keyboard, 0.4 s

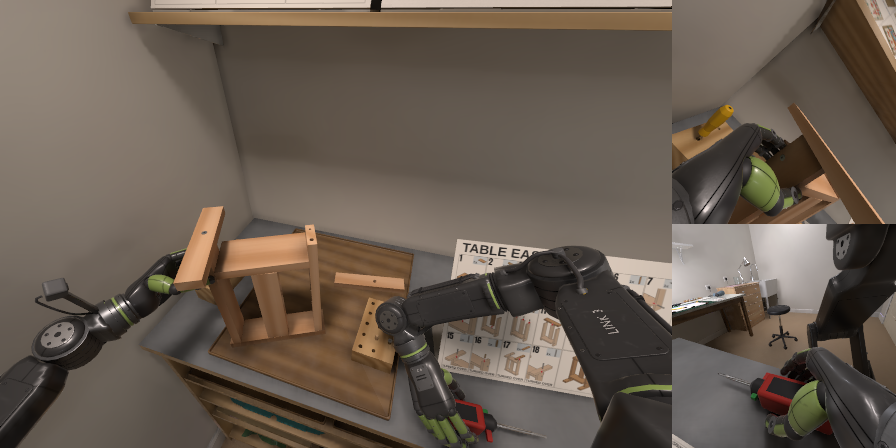R 247 609 188, 67 72 -18, -15 -11 -98, 59, tips 15 10 124, 21 84 125, 4 84 125, -12 84 122, -27 85 109. L -243 386 362, 98 0 21, 21 1 -98, 53, tips 16 -14 124, 21 -82 125, 4 -82 125, -12 -82 122, -27 -77 109. Base. Head -13 38. Camera 639, 0 61 79, 100 0 0

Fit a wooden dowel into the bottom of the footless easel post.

R> r3 x1 index 0 -1 0 L> x15
